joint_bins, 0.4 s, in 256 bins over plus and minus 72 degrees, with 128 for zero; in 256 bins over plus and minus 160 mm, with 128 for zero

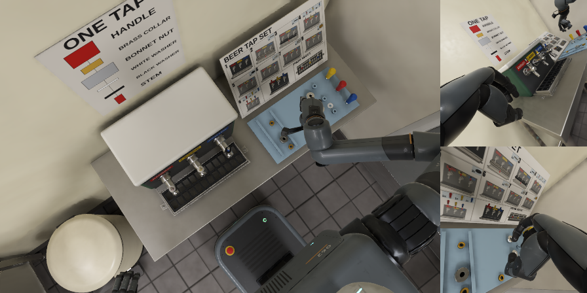R joints -11 76 -40 126 5 -75 110, 384 -388 958, -5 -6 -100, 67 -74 1, 12, tips 17 26 108, 26 66 109, 6 44 75, -13 41 67. L joints -40 41 9 92 -49 58 69, 330 371 976, 37 -39 -84, -60 59 -54, 22, tips 17 -27 123, 25 -66 124, 6 -66 125, -14 -66 121. Torso joints 843. Base. Camera 316 44 2107, 15 -13 -98, -65 -76 0

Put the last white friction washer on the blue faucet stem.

122 130 131 109 132 141 137 31 128 128 128 128 128 128 128 128 128 128 128 128 128 128 128 128 128 128 128 59 128 128 128 128 128 128 128 128 128 128 128 128 128 128 128 128
